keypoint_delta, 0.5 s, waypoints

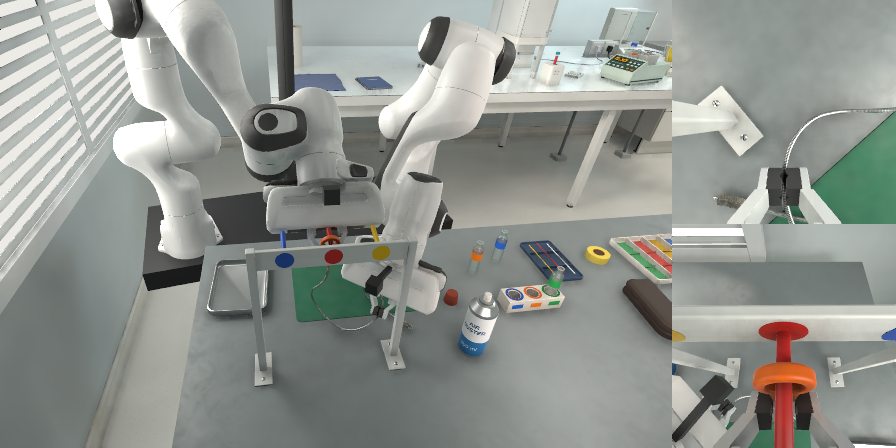R 0 425 536, 11 67 -73, -99 0 -15, 16. L 108 612 574, -27 85 -44, -85 0 52, 3. Camera 663, 2 57 82, 100 -3 0

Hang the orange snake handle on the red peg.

R500500500537500506462500495 L500500500504500498496500503
